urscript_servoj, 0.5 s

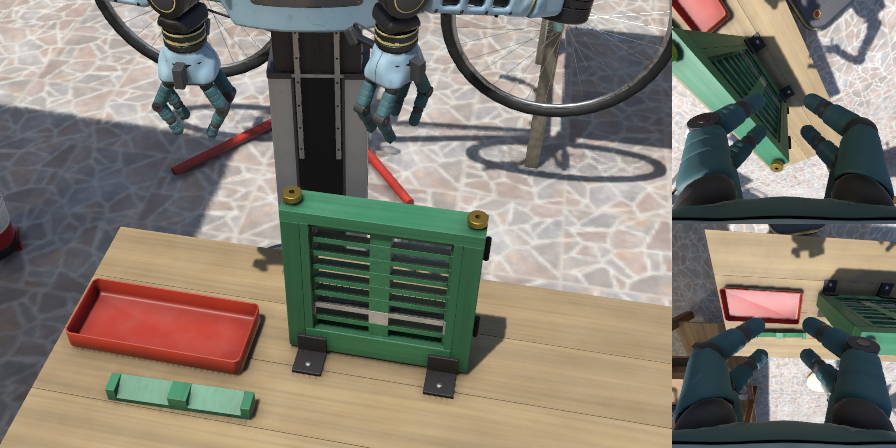R joints 109 41 -91 103 -74 97 159, 450 -140 1171, 1 0 -100, 11 99 0, 35, tips 19 -26 131, 19 25 131, -19 25 131, -19 -25 131. L joints 97 42 -77 104 -80 106 -157, 444 149 1171, 0 0 -100, -75 66 0, 36, tips 19 26 131, 19 -26 131, -19 -26 131, -19 26 131. Torso joints 783. Base. Camera 1509 126 1987, -72 -4 -69, -5 100 -2
servoj([1.8960, 0.7104, -1.5886, 1.7894, -1.2936, 1.7009, 2.7729]) # right
rq_move(176) # right
set_thumb([0.019, -0.026, 0.131]) # right
set_index([0.019, 0.025, 0.131]) # right
set_middle([-0.019, 0.025, 0.131]) # right
set_ring([-0.019, -0.025, 0.131]) # right
servoj([1.6897, 0.7394, -1.3398, 1.8233, -1.4022, 1.8425, -2.7432]) # left
rq_move(173) # left
set_thumb([0.019, 0.026, 0.131]) # left
set_index([0.019, -0.026, 0.131]) # left
set_middle([-0.019, -0.026, 0.131]) # left
set_ring([-0.019, 0.026, 0.131]) # left
set_torso([0.783])
set_base([0.000, 0.000, 0.0000])

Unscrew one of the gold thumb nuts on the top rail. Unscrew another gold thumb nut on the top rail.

servoj([1.8966, 0.7137, -1.5881, 1.7938, -1.2929, 1.7013, 2.7740]) # right
rq_move(174) # right
set_index([0.019, 0.026, 0.131]) # right
set_middle([-0.019, 0.026, 0.131]) # right
set_ring([-0.019, -0.026, 0.131]) # right
servoj([1.6909, 0.7387, -1.3388, 1.8272, -1.4004, 1.8428, -2.7381]) # left
rq_move(172) # left
set_base([0.064, 0.128, -0.1008])
